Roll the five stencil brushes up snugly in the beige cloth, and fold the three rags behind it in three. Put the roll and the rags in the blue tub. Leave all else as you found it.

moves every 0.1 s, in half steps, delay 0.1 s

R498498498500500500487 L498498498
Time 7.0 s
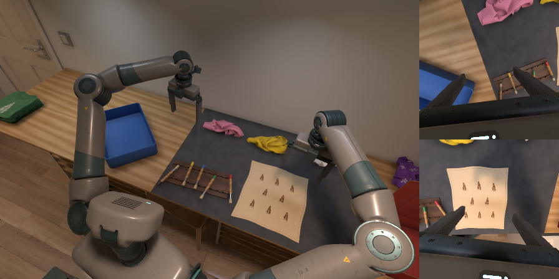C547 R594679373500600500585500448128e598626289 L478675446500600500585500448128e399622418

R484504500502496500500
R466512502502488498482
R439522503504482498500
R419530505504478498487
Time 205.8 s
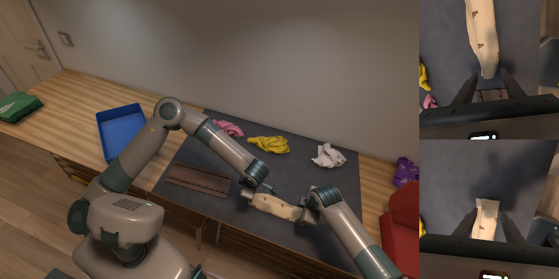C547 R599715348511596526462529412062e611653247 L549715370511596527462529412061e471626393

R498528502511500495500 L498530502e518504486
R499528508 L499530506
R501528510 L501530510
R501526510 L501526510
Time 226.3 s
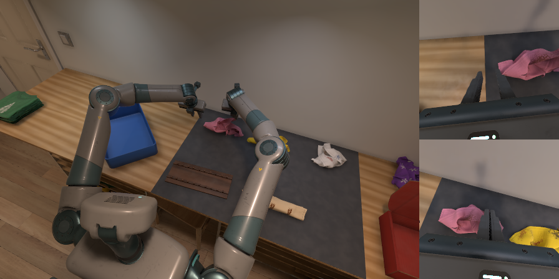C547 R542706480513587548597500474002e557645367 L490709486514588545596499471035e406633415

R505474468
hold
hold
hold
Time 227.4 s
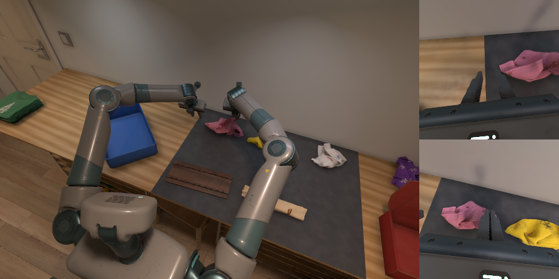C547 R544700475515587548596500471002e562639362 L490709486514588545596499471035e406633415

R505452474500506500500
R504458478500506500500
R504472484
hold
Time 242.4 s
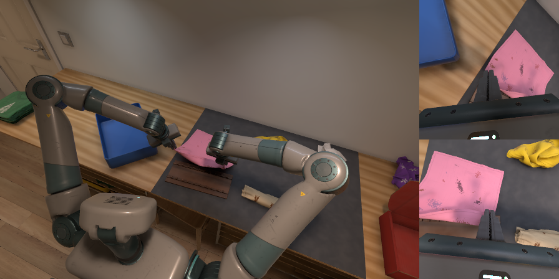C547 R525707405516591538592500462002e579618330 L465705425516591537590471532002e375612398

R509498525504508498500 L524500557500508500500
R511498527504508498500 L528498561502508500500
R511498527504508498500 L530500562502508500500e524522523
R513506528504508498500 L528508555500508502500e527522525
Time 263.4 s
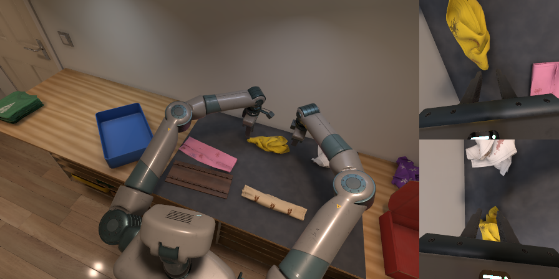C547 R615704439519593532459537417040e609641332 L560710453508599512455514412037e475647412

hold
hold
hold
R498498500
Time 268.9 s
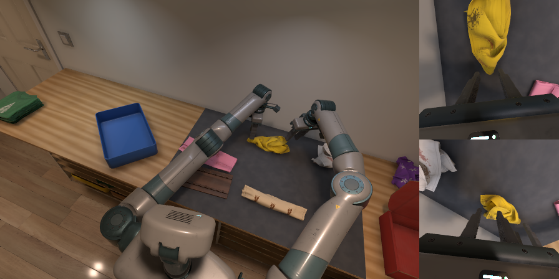C547 R608701439490595529402496479040e609645334 L564716459501600501485501401050e503671401

R488494499500530520500e502504500 L494514495498490502500e526452467
R486494498501538524500 L495520493e523460474
R486496500501536524500 L495526493e511496491
R485508504500524516500 L495532493e499544510
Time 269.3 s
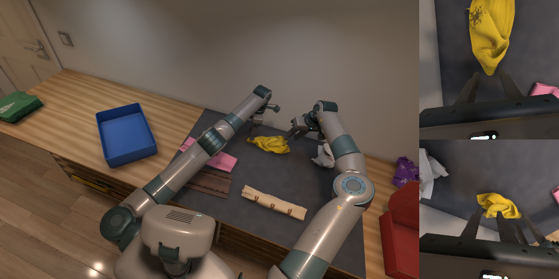C547 R606700439484594531401485494040e610645333 L565719459500600500489500401052e506666398

R487522511 L492536497e494564517
R486534515 L492538495
R486540515 L492534495
R489544513 L493528493
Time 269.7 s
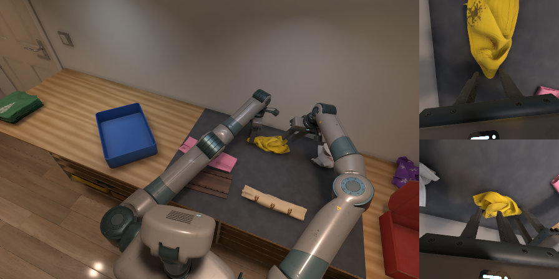C547 R604704441482593533402480502040e611647333 L565725459500600500489500401052e506674399

R491544513 L493520493
R491540511 L493516493
R493532509 L494512495
R493518505
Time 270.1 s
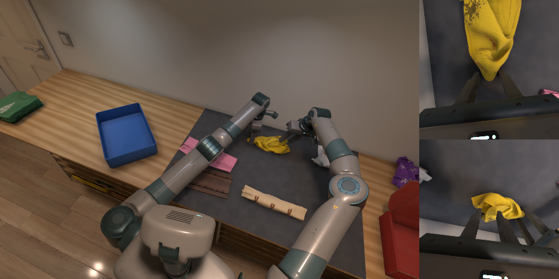C547 R603711443482593532402480502040e610651335 L565728459500600500489500401052e505681401

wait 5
R496498498
hold
R496498498
hold
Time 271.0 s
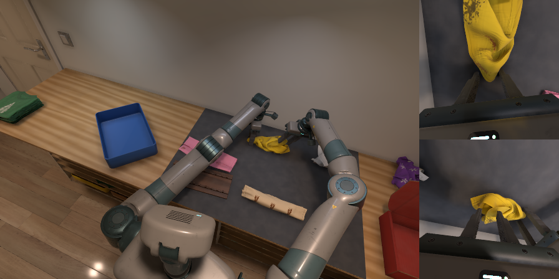C547 R603713443482593533402480502040e610652336 L565729459500600500489500401052e505682401

hold
R498496498500500500496 L494498495500500500492
R498496496500500500490 L494498495500500500484
R498494496
R498492496500500500484 L495498493500500500491
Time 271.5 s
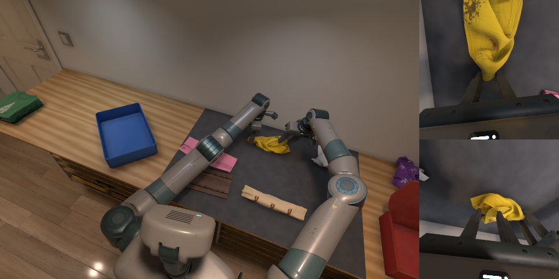C547 R603713443482593533402480502040e610652336 L565729459500600500489500401036e505681400

R500492496
R500492496500500500494 L492498495500500500492
R500492496
R500492496500500500493 L492498495500500498493
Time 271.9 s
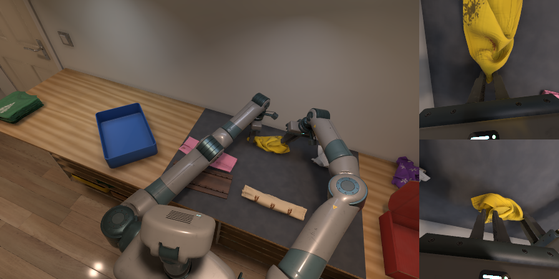C547 R603712443482593532402480502018e610652335 L565729459500600500489500401019e505681400

hold
R500494496
L494500495500500500500
hold
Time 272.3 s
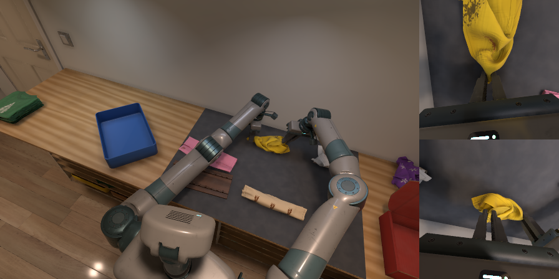C547 R604712443482593532402480502011e611651335 L564729459500600500489500401012e504682401

hold
R496496498502500500495 L494498495500500500494
R496498498502500500495 L494498495500500500494
R496498498500500500495
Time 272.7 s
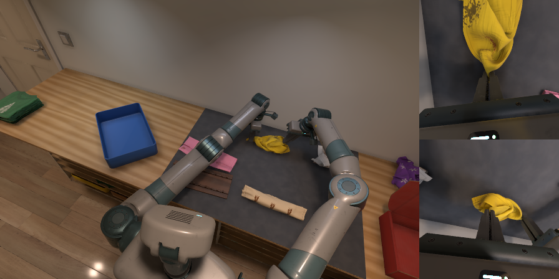C547 R604711443481593533402480502002e611651335 L564729459500600500489500401003e505682401

R498498498 L494498495500500500495
hold
hold
hold
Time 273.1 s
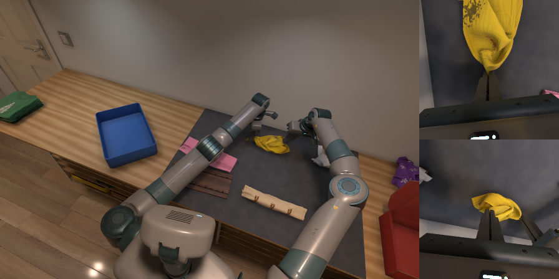C547 R604711443481593533402480502002e611651335 L565729459500600500489500401002e505680400

hold
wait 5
R503482492503490490500 L497480492506504497500
R508464485506478481500 L499460490511506493500
R513444477507468475500 L499440488515508492500
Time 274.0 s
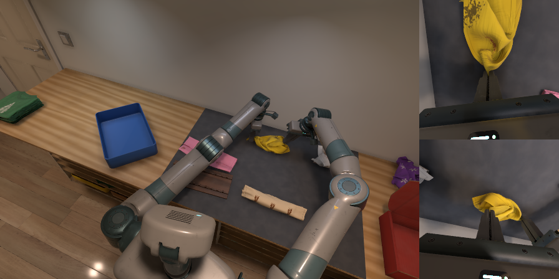C547 R604710442483593533402482499002e611651335 L565728459500600502488502401002e505681401

R517434472507464473500 L500424486515510490500
R522430468509464473500 L504414484517512490500e480496518
R524430466511464473500 L508410485519516492500e469476523
R528430465513464475500 L510408483521520492500e469464527
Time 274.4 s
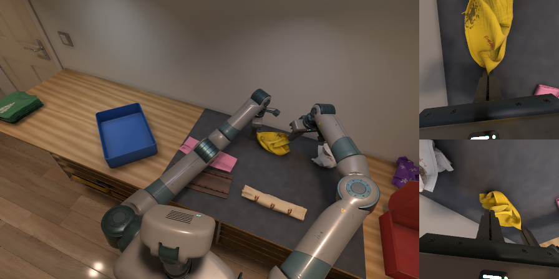C547 R607700438490593535402497480002e612645330 L566716457506599511483512402002e502688403

R530428463513464475500 L512406481523522492500e472464521
R530428461515464475500 L512402479523522490500e478462518
R530426461515464475500e524472446 L514400479523522490500e483460512
R530428461515464475500e524474446 L514400481523522490500e481452512
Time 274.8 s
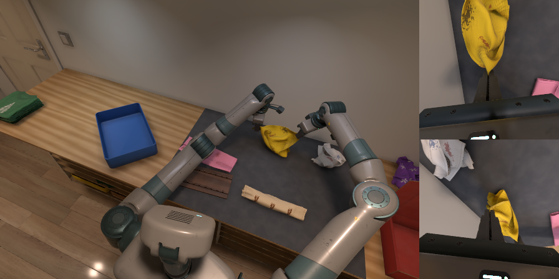C547 R613689433496591541409513461002e617639321 L568701455512597523473525407002e497683407

R530426463515464477500 L514400483523522492500e477442512
R526430465513468477500 L512402485521518492500e473434511
R524430466513470475500 L510404485521516494500e473422509
R522428468511472475500 L508404485519516496500e475416503
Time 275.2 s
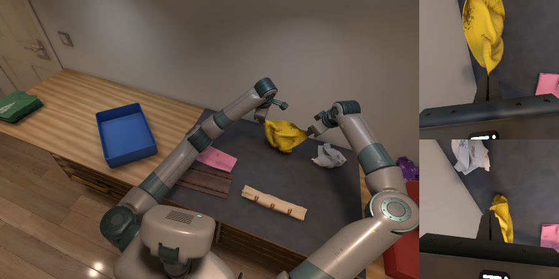C547 R618678427499588547420528446002e621634312 L571685452519592533464538415002e493674409

R522426468511474475500 L507402487519516496500e476408499
R522426468511474475500 L507400487519516496500e479410494
R519426470513474475500 L507402487519514496500e485422488
R519430472513474475500 L507408489519514496500
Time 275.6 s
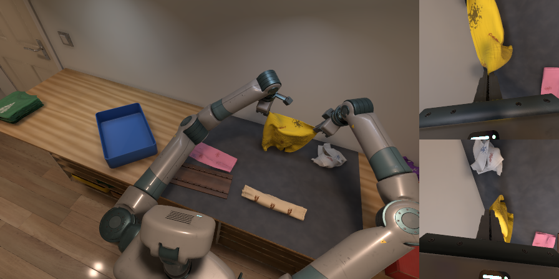C547 R622667422503585553434542437002e623631304 L573669450524588541458547423002e488660409

R517436474513474475500 L507416489519514496500
R515444477511474473500 L507426491518514498500
R510452483511476475500 L505438492518514498500
R503468488508482483500 L503458494514510498500
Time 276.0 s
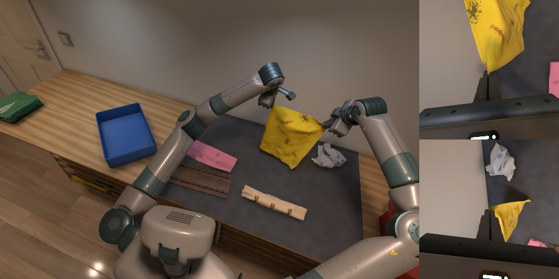C547 R625657418506580560450554432002e625629297 L574656449528583547453555431002e487651407

L500476498
L498490500
R498496500500498498500
hold
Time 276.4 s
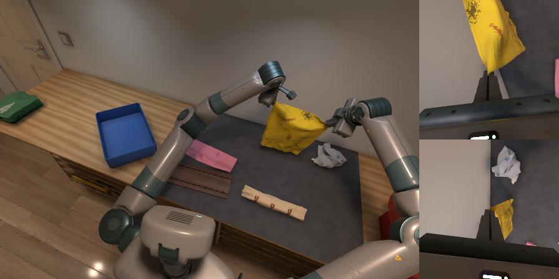C547 R626654417507578562457559431002e626629294 L575653448531581550451559436002e487649407

hold
hold
hold
hold
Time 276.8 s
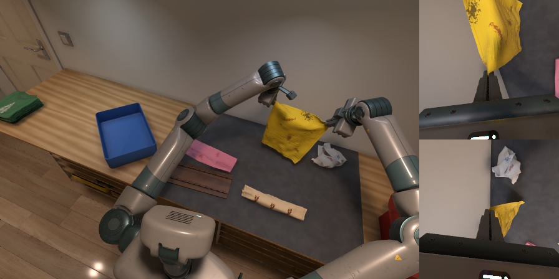C547 R626654417507578562458559431002e626629294 L575653448531581550451559436002e487649407

L496498500
hold
hold
hold
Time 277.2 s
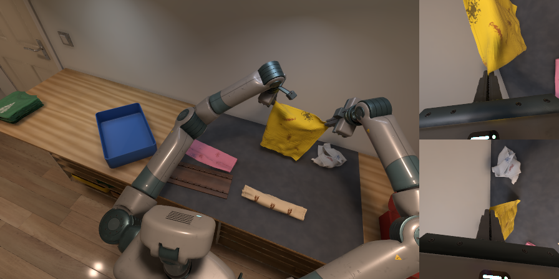C547 R626654417507578562458559431002e626629294 L575653448531581550451559436002e487649407

hold
hold
hold
hold
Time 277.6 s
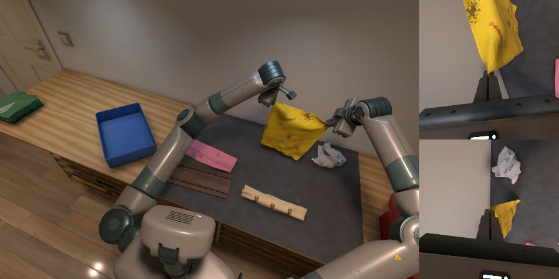C547 R626654417507578562458559431002e626629294 L575653448531581550451559436002e487649407

hold
hold
hold
hold
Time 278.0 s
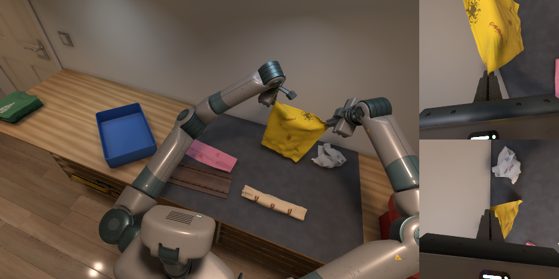C547 R626654417507578562458559431002e626629294 L575653448531581550451559436002e487649407

hold
hold
hold
hold
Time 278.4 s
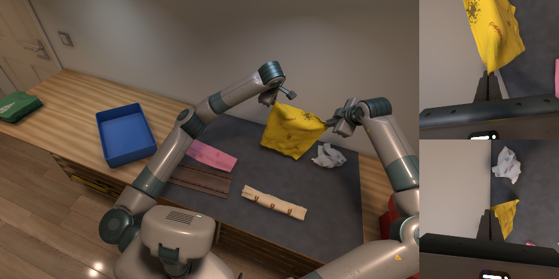C547 R626654417507578562458559431002e626629294 L575653448531581550451559436002e487649407

hold
hold
hold
hold
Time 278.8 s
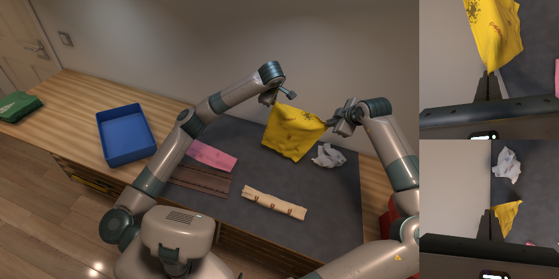C547 R626654417507578562458559431002e626629294 L575653448531581550451559436002e487649407

hold
hold
hold
hold
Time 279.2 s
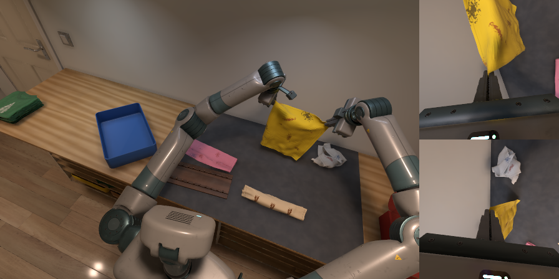C547 R626654417507578562458559431002e626629294 L575653448531581550451559436002e487649407

hold
hold
hold
hold
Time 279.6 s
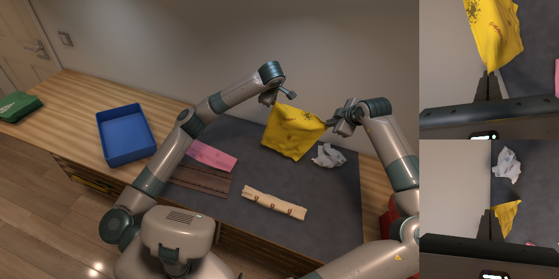C547 R626654417507578562458559431002e626629294 L575653448531581550451559436002e487649407

hold
hold
R494498503 L491498505504494502500
R489498509502498502500 L485500512506486505500
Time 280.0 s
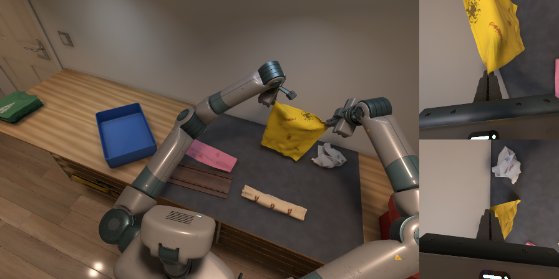C547 R626654417507578562458559431002e626629294 L575653448531581550451559436002e487649407

R484500514 L480500518509482507500
R482500520504496502500 L477500524509480507500
R479500524504496502500 L475500527511478509500
R479500526 L470502531511478509500
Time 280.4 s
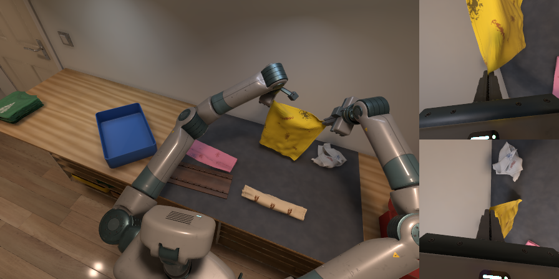C547 R624654420505578563458559431002e626629296 L572653452523579556455560434002e488648406

R479500528502498504500 L470502531511478507500
R479500528502498504500 L470502531511478507500
R477500526504496502500 L471500529509478507500
R479500524504496502500 L473500527509478507500
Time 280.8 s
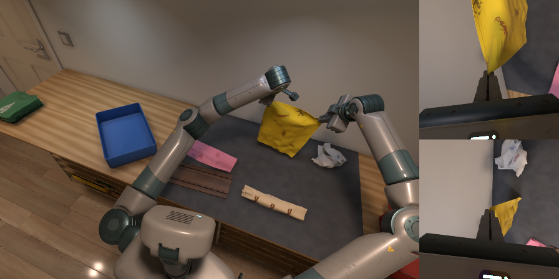C547 R621655424503577564458559431002e624630300 L568654457511577563460562432002e489647405

R482500520504496502500 L475498523511478507500
R484498516 L478498518511478507500
R489498511502498502500 L483498512
hold
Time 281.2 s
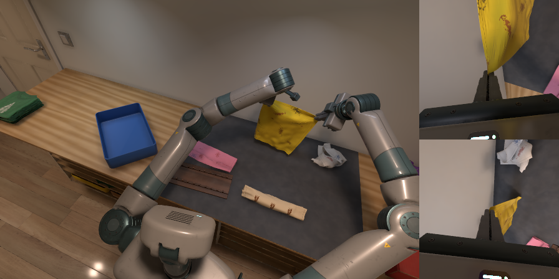C547 R619655428500576565458559431002e624631303 L565654461500574568466564431002e491646403

L492498503
hold
hold
hold
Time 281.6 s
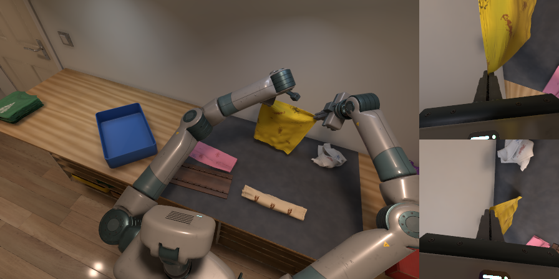C547 R618655428499576565458559431002e623631303 L564654461498573569467564431002e492646402

hold
hold
hold
hold
hold
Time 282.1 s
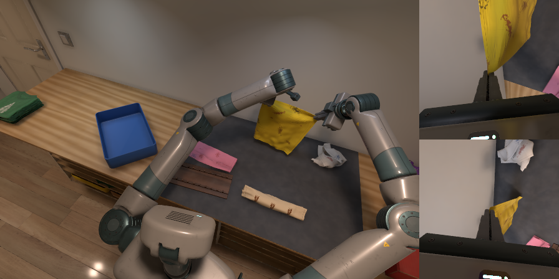C547 R619655428499576565458559431002e624631303 L564654461498573569467564431002e492646402

hold
hold
R489504505 L489508505
R480512514502500498500 L483516512
R471524523502500496500 L473528523
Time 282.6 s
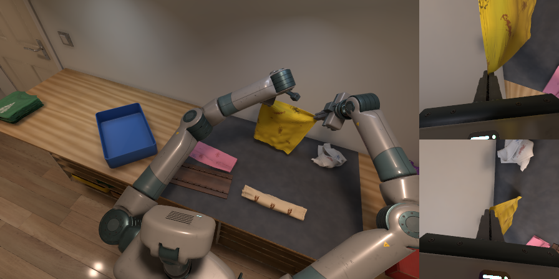C547 R618655428499576565458559431002e623631303 L564654461498573569467564431002e492646402

R467532529504500496500e494506521 L467536529
R467536529 L469540527
R472538521504500498500 L472544521
R482544500 L486546500498498502500
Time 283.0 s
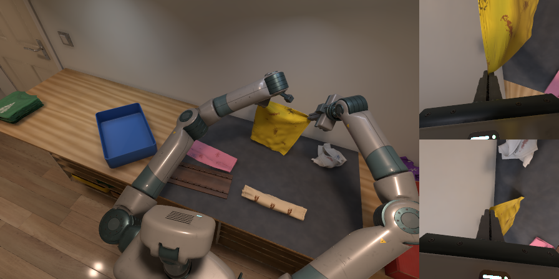C547 R614660433501575567459561432002e623631305 L560660466498573569467564431002e487651407

R496548479500500500500 L496550479496498504500e493522509
R509550459496500502500 L509552457496500504500e498508504
R514552445494500503500 L514552445494500503500e496494500
R513550437491498505500 L513550437492500503500e498484496
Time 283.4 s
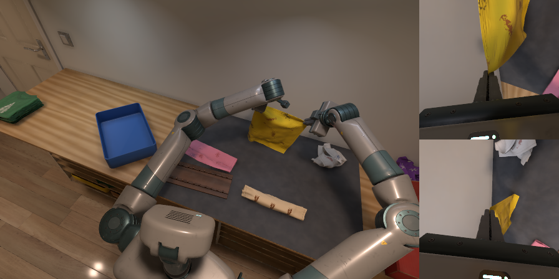C547 R613668431501574567458561433002e625634303 L559668464497574568467563430002e485655410

R512548431491498505500 L511546433489500505500e503476490
R512544427489500507500 L510544427489500505500e507470487
R510540425489500507500 L510542425487500507500e510468483
R508538424489500507500 L508540424487500507500e510466481
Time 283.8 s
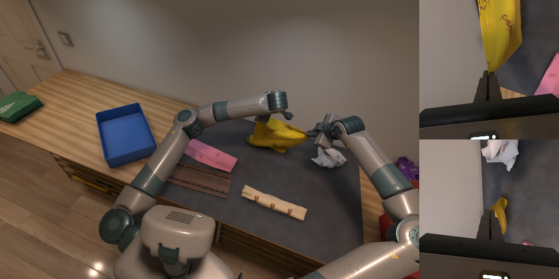C547 R616676421498577563457557430002e631638295 L562676454495576564465559427002e484651409

R504536424489500505500 L504540424487500507500e508464481
R496538423487500505500 L496538423489500507500e502460480
R488538422487500507500 L486538422489500507500e498458482
R480538423487498507500 L480538423487498507500e492456481
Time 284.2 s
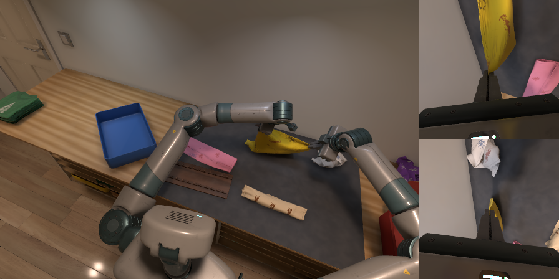C547 R617683409496581559455551427002e635640286 L564682442492580560463553424002e485645406

R478538425489498507500 L476538425487498505500e494456481
R479534431489498507500 L477534431487498505500e496460481
R480528440489500507500 L478530441487500507500e498466482
R484518460 L484520460e502478486
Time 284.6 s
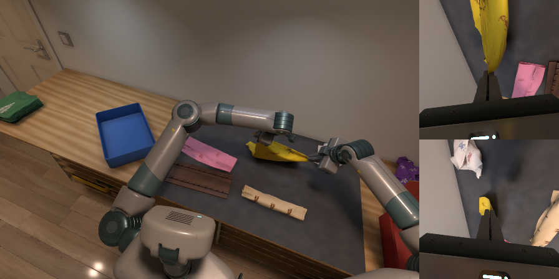C547 R615689397493584554454545424002e638643278 L561689430490583555461548421002e483637403

L490510479
hold
R496500498498500500500
hold
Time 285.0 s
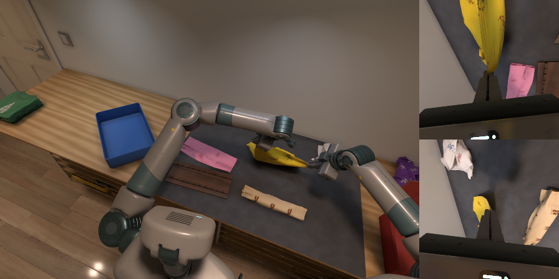C547 R613691392491585551452541422002e639644275 L560692425488585552460544419002e483634401

hold
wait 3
R496498498 L496498498498500500500
R490504485498500502500 L490504485492506495500
R481510470496500504500 L481512472487512491500
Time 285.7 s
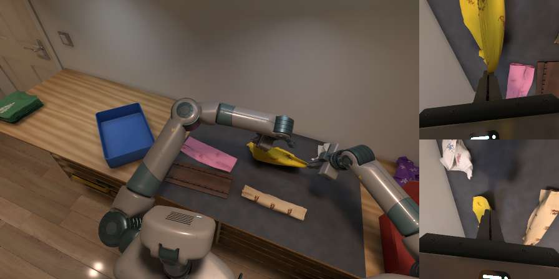C547 R613692392491586551452541422002e639644275 L560692425488585552460544419002e483634401

R471516455494500503500 L471518455481518488500
R464520444492500503500 L464524444479520486500
R461524437492498503500e506506466 L461526437477520485500
R461526435491498505500 L459526435477518487500
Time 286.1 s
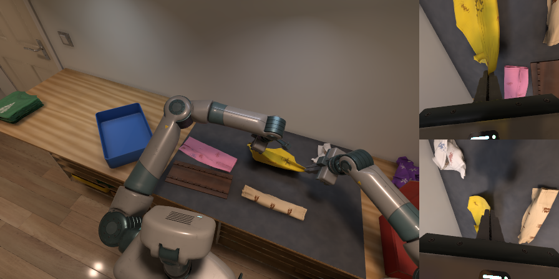C547 R610694386490587549451538421002e640645272 L556694419497589546456540420002e475635406

R461526435 L459524435479514488500
R461526437494500503500 L459524435483510488500
R461524437494500503500 L461524437485508488500e453516523
R460520439 L460522439487506491500
